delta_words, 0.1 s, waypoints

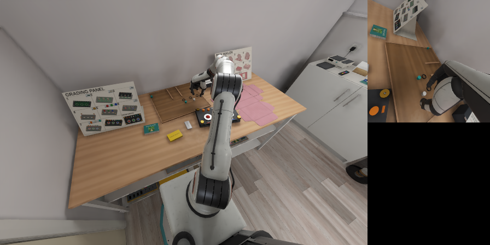R 108 629 803, 1 100 -2, -92 2 40, 23, tips 22 35 177, 22 98 178, 9 62 105, -14 57 94, -31 56 85. Base. Camera 732, 0 78 63, 100 0 0

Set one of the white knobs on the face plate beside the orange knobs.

R left 14 down 23 away 28 tipaway 1 close 1t500500500i499500500m500500500r500501499l500500500 B500500500
